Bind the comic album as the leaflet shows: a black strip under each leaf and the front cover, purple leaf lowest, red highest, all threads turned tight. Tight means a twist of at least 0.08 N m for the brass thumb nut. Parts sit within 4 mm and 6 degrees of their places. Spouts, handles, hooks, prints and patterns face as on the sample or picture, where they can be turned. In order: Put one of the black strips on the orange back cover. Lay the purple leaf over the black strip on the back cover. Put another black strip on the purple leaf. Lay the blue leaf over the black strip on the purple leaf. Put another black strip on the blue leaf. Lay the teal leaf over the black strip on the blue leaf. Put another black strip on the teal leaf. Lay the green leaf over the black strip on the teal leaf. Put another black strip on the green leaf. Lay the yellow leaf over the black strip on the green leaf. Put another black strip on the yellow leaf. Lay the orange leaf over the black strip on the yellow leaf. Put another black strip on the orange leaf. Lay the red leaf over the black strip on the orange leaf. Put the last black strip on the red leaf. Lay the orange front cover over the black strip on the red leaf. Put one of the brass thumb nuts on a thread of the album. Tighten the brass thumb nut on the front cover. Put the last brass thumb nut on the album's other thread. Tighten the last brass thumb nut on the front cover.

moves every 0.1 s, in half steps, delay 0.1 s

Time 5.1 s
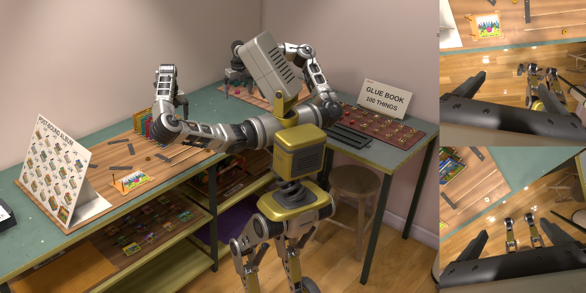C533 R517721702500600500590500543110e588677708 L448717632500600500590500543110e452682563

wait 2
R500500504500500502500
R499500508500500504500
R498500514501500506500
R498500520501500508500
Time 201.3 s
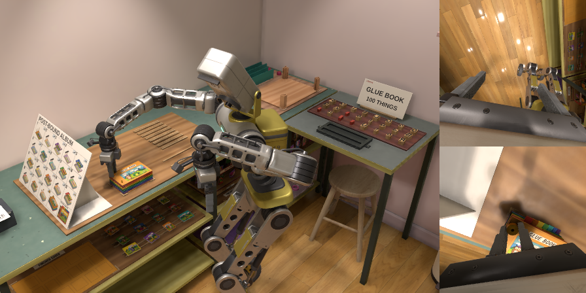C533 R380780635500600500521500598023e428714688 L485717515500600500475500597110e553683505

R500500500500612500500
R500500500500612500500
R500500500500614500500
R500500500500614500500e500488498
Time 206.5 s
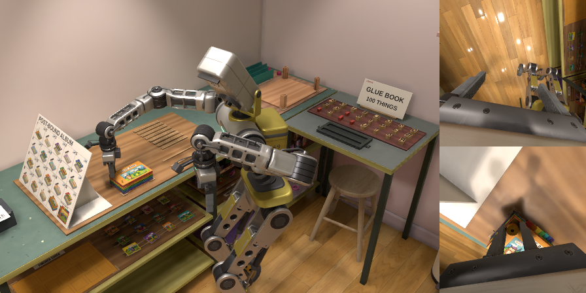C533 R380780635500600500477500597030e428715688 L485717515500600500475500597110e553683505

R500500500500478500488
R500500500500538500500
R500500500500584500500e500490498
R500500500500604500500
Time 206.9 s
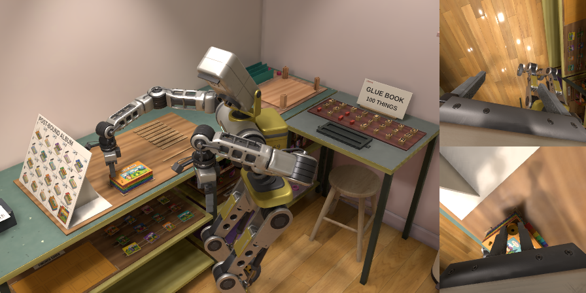C533 R380780635500600500477500597023e428715688 L485717515500600500475500597110e553683505

R500500500500606500500
R500500500500608500495
R500500500500608500500
R500500500500608500500
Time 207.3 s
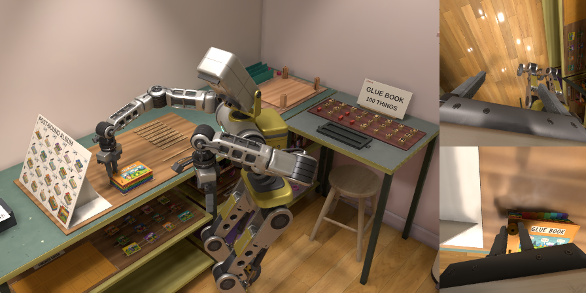C533 R380780635500600500554500584023e428714688 L485717515500600500475500597110e553683505

R500500500500606500500
R500500500500606500500
R500500500500608500500e498492496
R500500500500608500500
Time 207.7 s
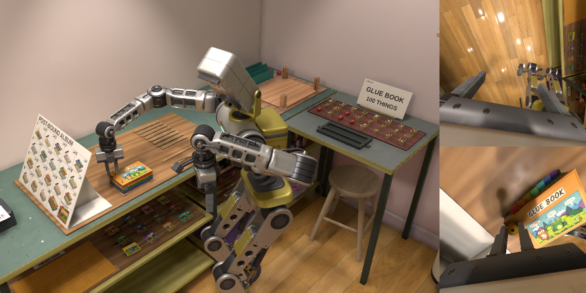C533 R380780635500600500598500521023e428714688 L485717515500600500475500597110e553683505

R502500500500608500500
R502500500500608500500
R500500500500606500500
R500500500500606500500
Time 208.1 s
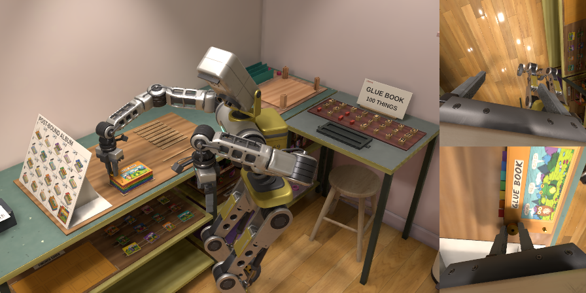C533 R380780635500600500583500444023e428712688 L485717515500600500475500597110e553683505

R500500500500608500500e500492498
R500500500500608500500
R500500500500606500500
R500500500500606500500
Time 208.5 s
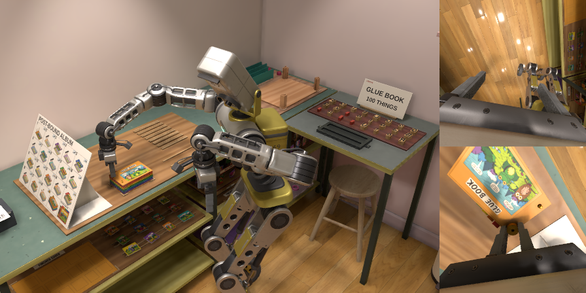C533 R380780635500600500518500402023e428711687 L485717515500600500475500597110e553682504

R500502500500608500500
R500502500500608500500e500490496
R500502500500608500500
R500502500500608500500
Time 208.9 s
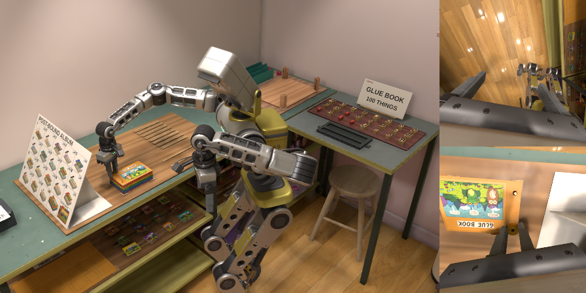C533 R380780635500600500442500418023e428710687 L485717515500600500475500597110e553683504

R500502500500606500500
R500502500500606500500
R500502500500608500500
R500502500500608500500
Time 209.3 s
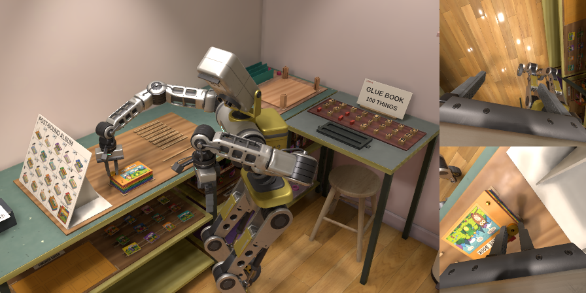C533 R380780635500600500401500484023e428708686 L485717515500600500475500597110e553683505

R500502500500600500500
R500502500500562500500
R500502500500522500500
hold
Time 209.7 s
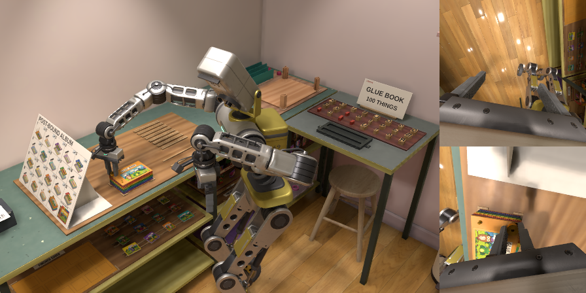C533 R380780635500600500408500540023e428708686 L485717515500600500475500597110e553683505

hold
R500502500500454500510e500496498
R500502500500408500507
R500500500500388500500
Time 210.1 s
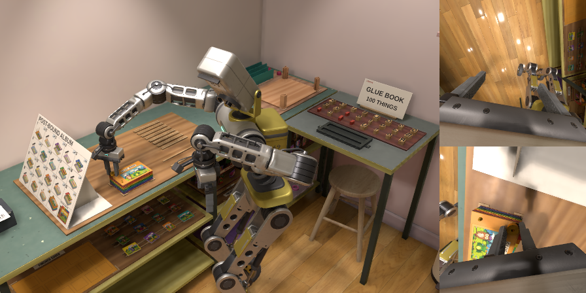C533 R380780635500600500402500519033e428707686 L485717515500600500475500597110e553683505

R500498500500388500500
R500500500500388500500
R500500500500388500500
R500500500500388500500
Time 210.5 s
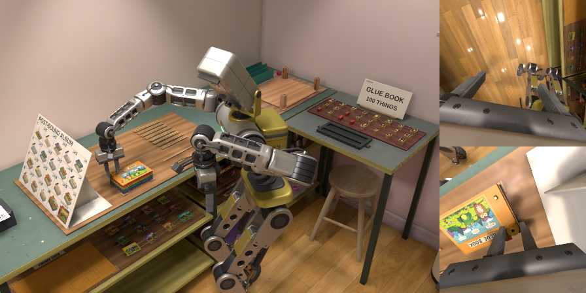C533 R380780635500600500420500440030e428709686 L485717515500600500475500597110e553683505

R500500500500388500500
R500500500500388500500
R500500502500388500500
R500500502498388500500
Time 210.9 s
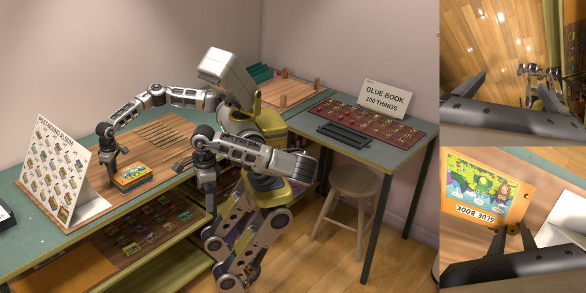C533 R380780635500600500490500400030e428711687 L485717515500600500475500597110e553683505

R500500500498388500500
R500500500500388500500e500496498
R500500500500388500500
R500498500500388500500
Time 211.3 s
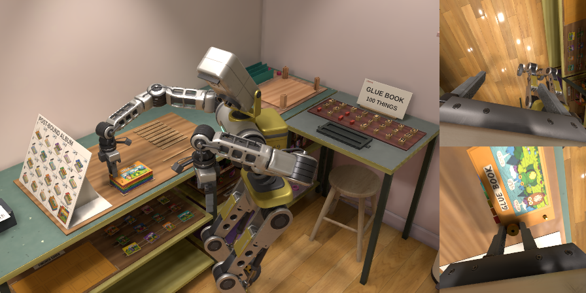C533 R380780635500600500567500426030e428712687 L485717515500600500475500597110e553683505

R500500500500388500500
R500500500500388500500
R500500500498388500500
R500500500498388500500
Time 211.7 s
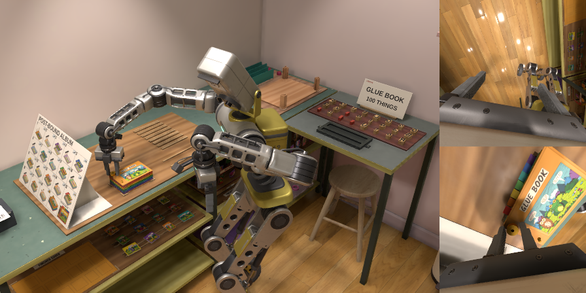C533 R380780635500600500600500500030e428713687 L485717515500600500475500597110e553683505

R500502500500386500500
R498500500500386500500
R498500500500388500500
R500500500500388500500
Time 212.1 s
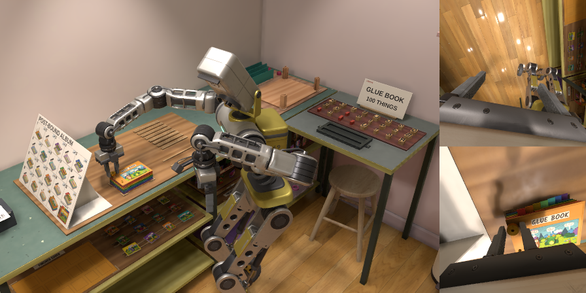C533 R380780635500600500567500574030e428714688 L485717515500600500475500597110e553683505

R500500498500388500500e500496498
R500500498500388500500
R500500500500396500500
R500500502500432500500
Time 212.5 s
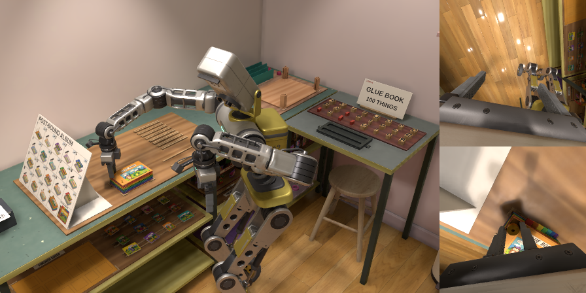C533 R380780635500600500490500600030e428714688 L485717515500600500475500597110e553683505

R500500500500480500489
R500500500500536500500
R500500500500582500500
R500500500500602500500
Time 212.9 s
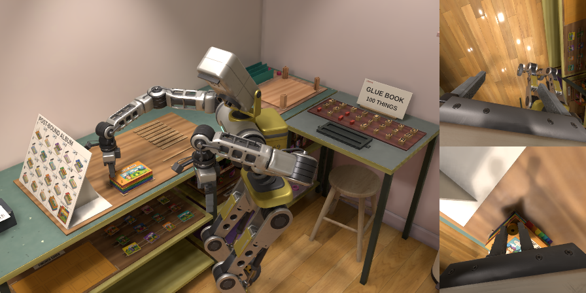C533 R380780635500600500490500600023e428715688 L485717515500600500475500597110e553683505

R502500500500604500495
R502500500500604500500
R500500500500604500500
R500500500500604500500e498492496
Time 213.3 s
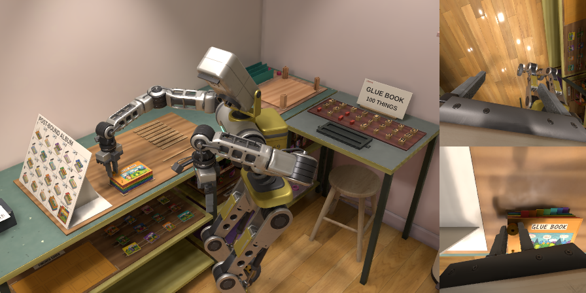C533 R380780635500600500563500578023e428714688 L485717515500600500475500597110e553683505

R500500500500604500500
R500500500500606500500
R500500500500606500492
R500500500500604500500
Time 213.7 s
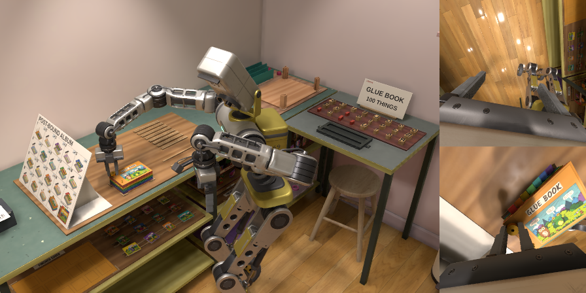C533 R380780635500600500599500511023e428713688 L485717515500600500475500597110e553683505

R500500500500604500500
R500500500500604500500
R500500500500604500500e500490498
R500500500500604500500
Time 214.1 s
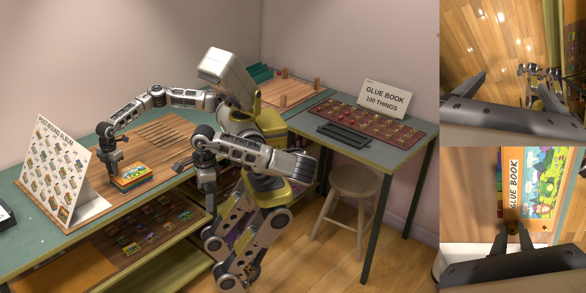C533 R380780635500600500579500439023e428713688 L485717515500600500475500597110e553683505

R500500500500606500500
R500500500500606500500
R500500500500604500500
R500500500500604500500
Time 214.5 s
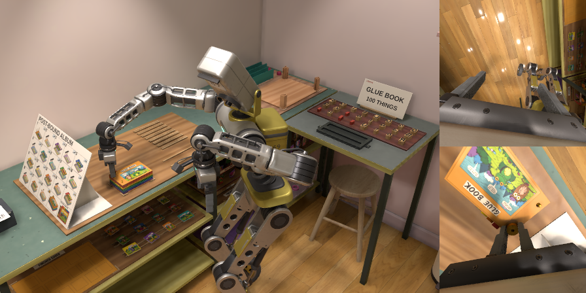C533 R380780635500600500513500401023e428711687 L485717515500600500475500597110e553682504

R500500500500598500500
R500500500500562498500
hold
R500500500500504500500
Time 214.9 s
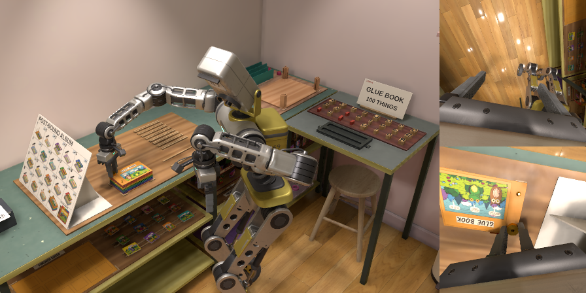C533 R380780635500600500458500409023e428711687 L485717515500600500475500597110e553682504

hold
hold
R500500500500540500500e500488496
R500500500500582500500
R500500500500598500500
